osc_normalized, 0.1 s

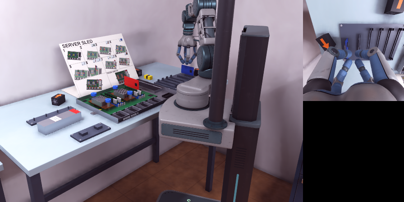R 206 -547 111, 0 1 -100, 94 34 1, 19, tips 0 -19 157, 19 0 158, 0 19 157, -19 0 157. Base. Camera -149 1161 584, 30 -87 -39, -95 -32 0

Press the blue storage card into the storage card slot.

[-0.027, -0.028, -0.032, 0.000, 0.000, 0.000, 0.76, 0.000, 0.000, 0.000, 0.000, 0.000, 0.000, 0.000, 0.000, 0.000, 0.000, 0.000, 0.000, 0.000, 0.000, 0.000]
